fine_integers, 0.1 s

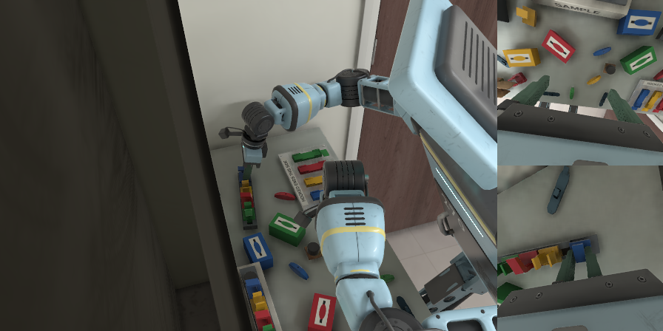R 494 -475 44, 22 -2 -98, -9 -100 0, 20. L 359 -69 189, 0 0 -100, 0 -100 0, 110. Base. Camera 599 478 1012, -9 -71 -70, -98 18 -6
49438,-47529,4401,31081,-1394,3415,1956,35885,-6934,18898,31401,10,-28,11000,0,0,0

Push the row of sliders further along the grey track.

49642,-45902,4400,31077,-1399,3410,1953,35910,-6925,18902,31402,8,-29,11000,10,-2,0
